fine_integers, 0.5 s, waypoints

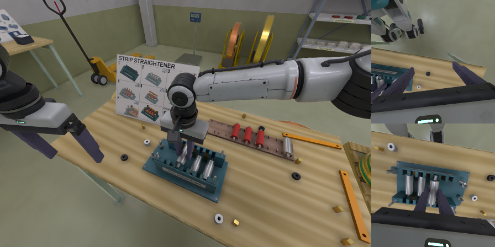R 421 38 85, 0 0 -100, 31 95 0, 28. L 330 330 180, 0 0 -100, 0 100 0, 128. Base. Camera 151 8 518, 70 7 -72, 10 -100 0
42120,3850,8517,-4963,-31010,-50,2785,33037,33027,17954,3,-31388,-20,12800,0,0,0

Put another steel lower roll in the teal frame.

42118,3805,7381,-4964,-31018,-51,0,33017,33029,17962,2,-31390,-20,12800,-20,-7,1
